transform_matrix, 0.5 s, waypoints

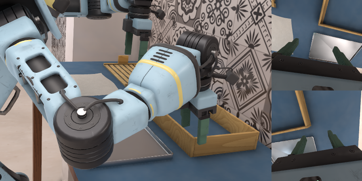R 466 -421 97, 18 12 -98, 1 -99 -12, 68. L 449 -48 187, -2 0 -100, 0 -100 0, 110. Base. Camera 16 -1105 453, 37 87 -32, 93 -36 9
right matrix: 0.983 0.012 0.182 0.466 -0.009 -0.993 0.117 -0.421 0.183 -0.117 -0.976 0.097; gripper: 0.068
left matrix: 1.000 -0.001 -0.018 0.449 -0.001 -1.000 0.004 -0.048 -0.018 -0.004 -1.000 0.187; gripper: 0.110
base: 0.000 0.000 0.000

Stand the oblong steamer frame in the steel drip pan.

right matrix: 0.994 0.011 -0.110 0.565 0.012 -1.000 0.003 -0.384 -0.110 -0.004 -0.994 0.096; gripper: 0.036
left matrix: 0.994 0.008 -0.110 0.561 0.009 -1.000 0.002 -0.048 -0.110 -0.003 -0.994 0.098; gripper: 0.036
